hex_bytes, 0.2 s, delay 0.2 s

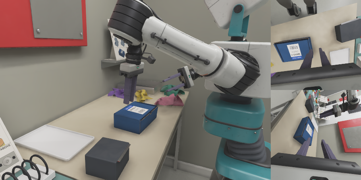R 190 244 1000, -87 28 -42, -38 -91 19, 50. L -22 251 742, -9 99 5, -46 0 -89, 30. Base. Camera 429, 1 27 96, 100 -3 0

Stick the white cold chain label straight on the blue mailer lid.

8008008008008008009CA800800800800800800C46800800800
